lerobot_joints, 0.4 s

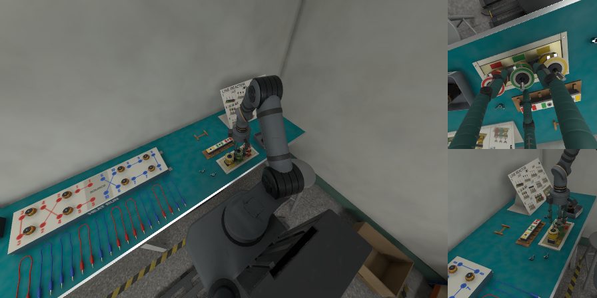R joints 86 -66 43 110 -7 30 -53, 413 -280 76, 1 0 -100, -42 91 -1, 68. Torso joints 802. Camera 1 125 829, 50 -35 -79, -58 -82 0
{"j1.pos": 86.0, "j2.pos": -66.0, "j3.pos": 43.5, "j4.pos": 109.7, "j5.pos": -7.4, "j6.pos": 30.1, "j7.pos": -52.9, "grip.pos": 53, "t1.pos": 801.9}

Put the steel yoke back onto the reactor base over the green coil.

{"j1.pos": 83.7, "j2.pos": -64.6, "j3.pos": 40.4, "j4.pos": 108.6, "j5.pos": -8.7, "j6.pos": 35.1, "j7.pos": -53.7, "grip.pos": 53, "t1.pos": 801.9}
